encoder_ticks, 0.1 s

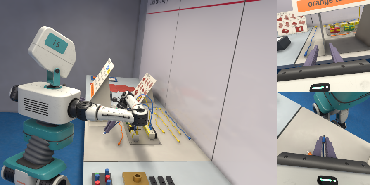R joints 103 81 -96 122 -53 102 -99, 244 -288 91, -43 30 -85, 58 82 0, 13. L joints 67 50 -73 72 -30 37 -81, 670 168 92, 52 -82 -24, -84 -54 0, 44. Torso joints 295. Base. Camera -1083 -950 752, 91 33 -25, 36 -93 11
3218,2974,961,3433,1443,3207,919,13,2805,2615,1218,2869,1712,2468,1129,44,295,0,0,2048

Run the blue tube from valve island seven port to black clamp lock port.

3323,2913,896,3413,1393,3175,954,0,2809,2616,1217,2871,1710,2468,1134,44,292,0,0,2048
